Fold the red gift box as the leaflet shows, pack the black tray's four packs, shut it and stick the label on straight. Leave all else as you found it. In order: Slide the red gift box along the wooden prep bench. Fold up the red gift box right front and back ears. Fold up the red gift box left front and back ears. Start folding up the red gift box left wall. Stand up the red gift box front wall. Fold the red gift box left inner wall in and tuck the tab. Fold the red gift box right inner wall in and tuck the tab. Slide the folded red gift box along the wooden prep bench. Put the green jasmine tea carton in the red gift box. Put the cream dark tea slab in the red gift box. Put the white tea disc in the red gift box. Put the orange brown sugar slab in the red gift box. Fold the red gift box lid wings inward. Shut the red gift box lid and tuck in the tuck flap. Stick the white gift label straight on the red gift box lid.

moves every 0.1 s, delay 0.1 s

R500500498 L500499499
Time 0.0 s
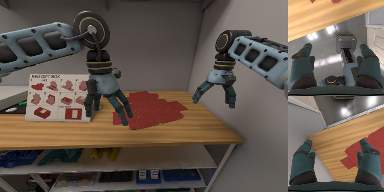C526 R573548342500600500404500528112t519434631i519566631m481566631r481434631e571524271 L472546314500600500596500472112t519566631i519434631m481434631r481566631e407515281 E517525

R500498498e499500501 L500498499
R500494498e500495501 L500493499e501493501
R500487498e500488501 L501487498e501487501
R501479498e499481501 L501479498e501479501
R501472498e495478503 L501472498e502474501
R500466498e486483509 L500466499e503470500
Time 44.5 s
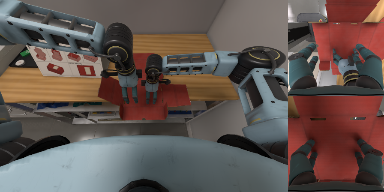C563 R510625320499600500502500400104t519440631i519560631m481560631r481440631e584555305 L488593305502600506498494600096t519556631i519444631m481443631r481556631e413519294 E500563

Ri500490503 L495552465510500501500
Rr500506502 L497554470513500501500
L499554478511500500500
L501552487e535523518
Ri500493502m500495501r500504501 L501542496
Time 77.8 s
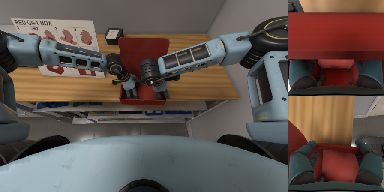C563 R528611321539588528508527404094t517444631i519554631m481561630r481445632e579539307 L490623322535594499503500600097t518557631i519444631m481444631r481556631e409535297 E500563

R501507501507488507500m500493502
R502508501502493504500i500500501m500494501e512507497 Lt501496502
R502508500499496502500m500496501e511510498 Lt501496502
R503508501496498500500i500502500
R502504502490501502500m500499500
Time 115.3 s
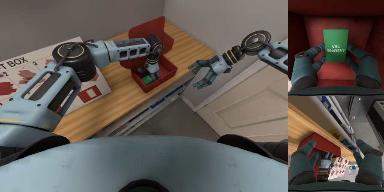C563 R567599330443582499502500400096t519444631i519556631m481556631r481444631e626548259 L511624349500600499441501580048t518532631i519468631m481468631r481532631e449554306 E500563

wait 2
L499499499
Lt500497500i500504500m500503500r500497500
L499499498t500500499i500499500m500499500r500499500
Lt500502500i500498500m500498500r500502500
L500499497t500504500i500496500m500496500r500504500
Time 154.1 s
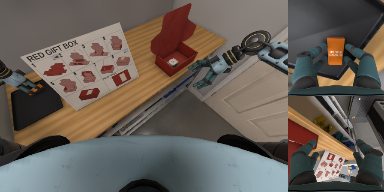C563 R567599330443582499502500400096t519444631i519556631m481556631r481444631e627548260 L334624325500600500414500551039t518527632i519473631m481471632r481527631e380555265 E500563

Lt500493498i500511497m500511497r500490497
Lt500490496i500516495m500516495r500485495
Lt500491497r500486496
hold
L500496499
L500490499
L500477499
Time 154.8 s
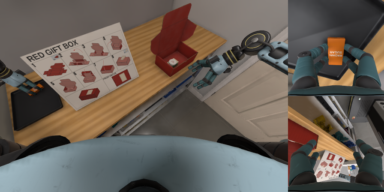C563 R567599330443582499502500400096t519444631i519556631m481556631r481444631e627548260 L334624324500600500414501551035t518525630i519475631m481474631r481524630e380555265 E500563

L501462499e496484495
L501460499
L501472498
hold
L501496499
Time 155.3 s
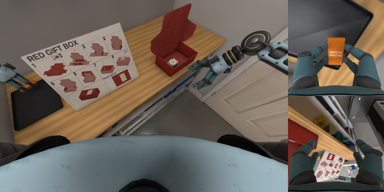C563 R567599330443582499502500400096t519444631i519556631m481556631r481444631e627548260 L334612324500600500414500551035t518525630i519475631m481474631r481524630e379550262 E500563

hold
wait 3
L501498499
hold
hold
L518495483500504500500
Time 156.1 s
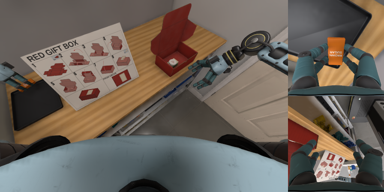C563 R567599330443582499502500400096t519444631i519556631m481556631r481444631e627548260 L334611324500600500414500551035t518525630i519475631m481474631r481524630e379550262 E500563

L535491467500508500500
L549488453501511500500
L555487446501513500500
L557487445500513499500
L557487446499513499500
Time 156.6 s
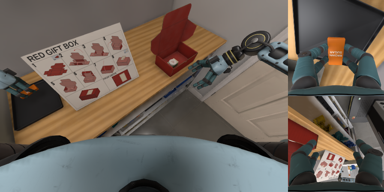C563 R567599330443582499502500400096t519444631i519556631m481556631r481444631e627548260 L350608310499600501421499562035t518525630i519475631m481474631r481524630e374548240 E500563

L557487447499513498500
L557487446499513498500e513499443
L557487447499514499500e516502446
L559488450499514499500
L563489465499515499500
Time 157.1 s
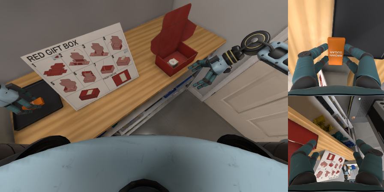C563 R567599331443582499502500400096t519444631i519556631m481556631r481444631e627548260 L371603291499600501433499574035t518525630i519475631m481474631r481524630e378547214 E500563

L568491484499515498500
L571493504499515498500
L571495519499514499500e483502541
L570496527499514499500
L570496530499514499500
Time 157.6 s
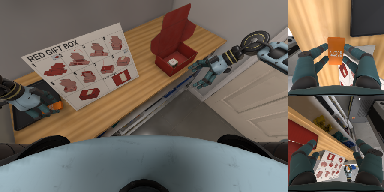C563 R567599331443582499502500400096t519444631i519556631m481556631r481444631e626548261 L398600286499600500450499586035t518525630i519475631m481474631r481524630e379546212 E500563

L571496530500514499500
L572496530500514499500
L573496527500512499500
L574497525500510499500
Re500501501 L575498522501509499500e524500586
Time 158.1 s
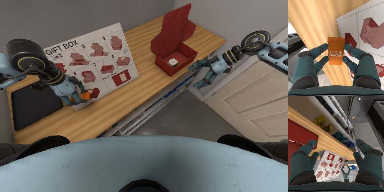C563 R567599331443582499502500400096t519444631i519556631m481556631r481444631e626548260 L430598300499600499469500595035t518525630i519475631m481474631r481524630e374547245 E500563

L575499520501508498500e534499582
L575498520501507499500e543497578
L575499519500507499500e551498573
L576499519500507499500e557497566
L576499519501507499500e561500558
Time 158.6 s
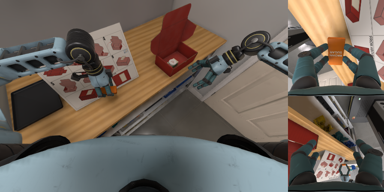C563 R567599330443582499502500400096t519444631i519556631m481556631r481444631e626548260 L458598309499600499478500598035t518525630i519475631m481474631r481524630e388547280 E500563

L576499519501507499500e566499550
L575498519501507499500
L575499519501507499500
L575499519501507499500
L575499519501507498500
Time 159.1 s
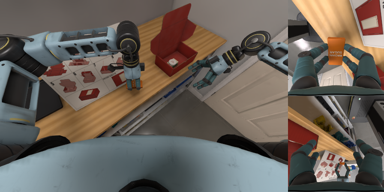C563 R567599330443582499502500400096t519444631i519556631m481556631r481444631e626548259 L492597318499600499489501599035t518525630i519475631m481474631r481524630e415546301 E500563

L573498519501507498500
L563498516501506499500
L550499512501505499500
L532499507
hold
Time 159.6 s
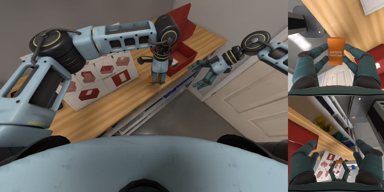C563 R567599330443582499502500400096t519444631i519556631m481556631r481444631e626548259 L518597326499600499498501600035t518525630i519475631m481474631r481524630e443545306 E500563

hold
hold
hold
hold
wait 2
L497500499
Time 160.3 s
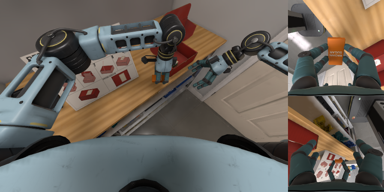C563 R567599330443582499502500400096t519444631i519556631m481556631r481444631e626548259 L521597327500600500499500600035t518525630i519475631m481474631r481524630e447545306 E500563

hold
hold
hold
hold
Lt500493499 B500499501
B501495504
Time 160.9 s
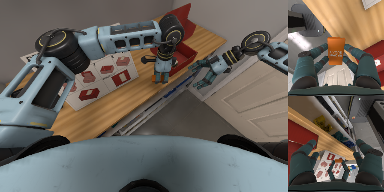C563 R567599330443582499502500400096t519444631i519556631m481556631r481444631e626548259 L520597327500600500499500600035t518525630i519475631m481474631r481524630e446545306 E500563

B503489508
B504482513
B506476517
B507470521
B509465525
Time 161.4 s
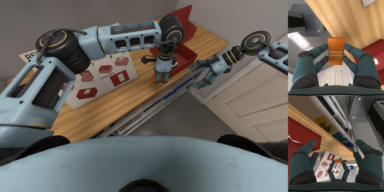C563 R567599330443582499502500400096t519444631i519556631m481556631r481444631e627548260 L521597327500600500499500600035t518526631i519475631m481474631r481525631e447546307 E500563

B510460529
B511455532
B512451535
B514447538
B515444540
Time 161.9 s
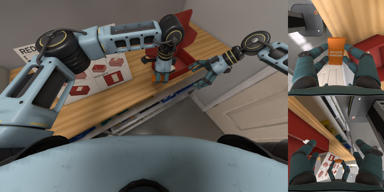C563 R567599330443582499502500400096t519444631i519556631m481556631r481444631e624548257 L521597327500600500499500600035t518526631i519475631m481474631r481525631e445546307 E500563

B516442542
B516441543
B516439544
B516438545
B517438545
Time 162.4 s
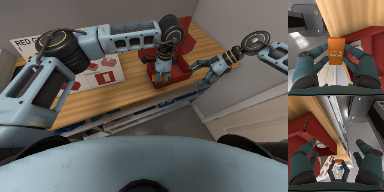C563 R567599330443582499502500400096t519444631i519556631m481556631r481444631e623548257 L520597327500600500499500600035t518526631i519475631m481474631r481525631e445546307 E500563

B517439544
B516441543
B515443542
B514445540
B513448537
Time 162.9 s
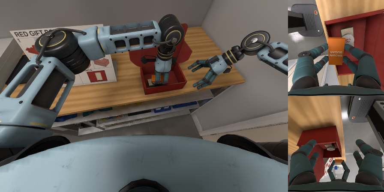C563 R567599330443582499502500400096t519444631i519556631m481556631r481444631e623548257 L520597327500600500499500600035t518526631i519475631m481474631r481525631e444546306 E500563

B512452535
B512456532
B510460529
B508466525
B507471521
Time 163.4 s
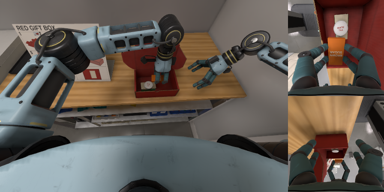C563 R566599330443582499502500400096t519444631i519556631m481556631r481444631e625548259 L520597327500600500499500600035t518526631i519475631m481474631r481525631e446545306 E500563

B506477516
B504483512
B502489508
hold
hold
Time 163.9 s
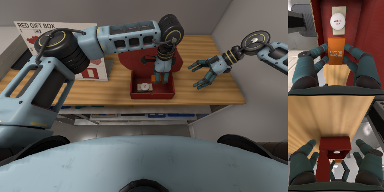C563 R566599330443582499502500400096t519444631i519556631m481556631r481444631e625548259 L520597327500600500499500600035t518526631i519475631m481474631r481525631e445545306 E500563

hold
hold
hold
hold
hold
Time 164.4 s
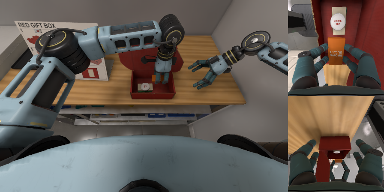C563 R567599330443582499502500400096t519444631i519556631m481556631r481444631e626548259 L520597327500600500499500600035t518526631i519475631m481474631r481525631e446545306 E500563

hold
L507519505500501500500
L515539510500502500500
L515560511
L509568508501502499500
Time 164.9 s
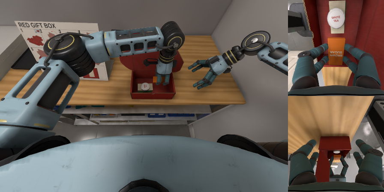C563 R567599330443582499502500400096t519444631i519556631m481556631r481444631e626548260 L523605329500600499500501600035t518526631i519475631m481474631r481525631e450548306 E500563

L502559503501501499500
L499542500
L498522499
L499510499
L499503499
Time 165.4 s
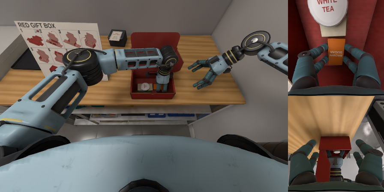C563 R567599330443582499502500400096t519444631i519556631m481556631r481444631e626548259 L525624331500600500501500600035t518526631i519475631m481474631r481525631e453558305 E500563

hold
hold
hold
Rt500511500i500489500m500489500r500511500 L499499498t500496499i500507498m500507498r500493498
Rt500507501i500488502m500489502r500511502 L499495498t499500500i500500501m500501500r500501500
Rt500502500i500496500m500497500r500503500 L499477497t500502500i500498500m500498500r500502500
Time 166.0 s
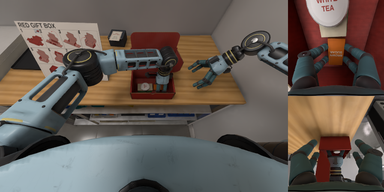C563 R567599330443582499502500400085t519450632i519551631m481551631r481449632e626548259 L525625330500600500501500600035t518526631i519475631m481474631r481525631e453558305 E500563

Rt500503499i500497499m500497499r500503499 L498456496t500504500i500496500m500496500r500504500
Rt500502499i500498499m500499499r500501499 L495441494t501510500i500489500m500490500r500510500
Rt500503499m500497499r500503499 L490438493500500498500t501521500i500478500m500478500r500522500
Rt500508500i500487500m500488500r500512500 L473450494499500494500t500525500i500474500m500474500r500526500
Rt500519499i500471497m500472497r500528497 L455465495499500491500
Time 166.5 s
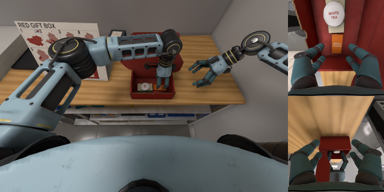C563 R567599330443582499502500400075t519454631i519545631m481546631r481454631e626548260 L523606329502600500501499600067t519543632i519460632m481459632r481540631e450550306 E500563

Rt500500501i500502500m500501500r500499500 L439480496499500488500
Rt500494500 L432490497499500486500r500505500
L430495496499500486500
R498501498500500502500 L430497496499500486500
R490507493500500510500 L430498496499500486500i500499500
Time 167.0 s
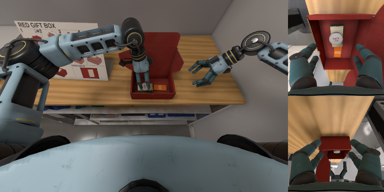C563 R567599330443582499502500400070t519456631i519542631m481542631r481458631e626548259 L502599328518598500501499600095t518556631i519445631m481444631r481556631e420550302 E500563

R480514488500501520500i500501500 L429499496499501485500
R473520485501502528500 L429500496499501481500
R472521484501503530500 L430502497499500477500
R476519486501503527500 L440503498499500477500
R481515490501502521500 L452503500499500479500
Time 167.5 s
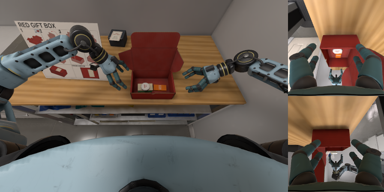C563 R558606325420560500500500400073t519455631i519545631m481545631r481455631e627551257 L471598326546589499502500600096t518556631i519444631m481444631r481556631e389555281 E500563

R489510494500502513500 L471502500
R495505497500501507500 L485501500500500493500
hold
hold
hold
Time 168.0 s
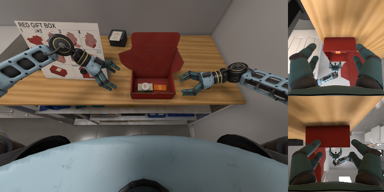C563 R554609324412547501499500400073t519455631i519545631m481545631r481455631e627553257 L462598327559581499502500600096t518556631i519444631m481444631r481556631e381556267 E500563

hold
hold
hold
R498499499
hold
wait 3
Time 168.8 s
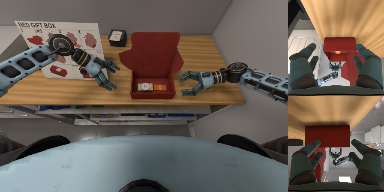C563 R554608324412547501499500400073t519455631i519545631m481545631r481455631e627553257 L462598326559581499502500600096t518556631i519444631m481444631r481556631e381556267 E500563

R484500502500499500500 L493500513500498498500
R470501506500497500500 L486500526500497495500
R466501506 L487500539500497494500
R473502504 L496499542500499495500
R486504500 L517496532
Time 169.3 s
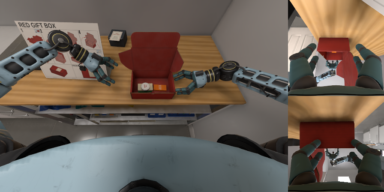C563 R546609325412547499501500400073t519455631i519545631m481545631r481455631e625554262 L459598334562578500499500600096t518556631i519444631m481444631r481556631e382557270 E500563

R495506498 L533493515
R499509498 L532492496
R500510498 L520493481
R499508499 L509495469e489493486
L505496460500499499500
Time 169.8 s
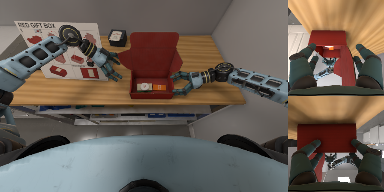C563 R543612325412547499501500400074t519455631i519545631m481545631r481455631e624556263 L468596338564577501499500600096t518556631i519444631m481444631r481556631e387559277 E500563

L511496459
R500505499 L520495462
L529495470500497500500r500496501
L536494478500493500500r500494501
L540495490500491500500r500493502
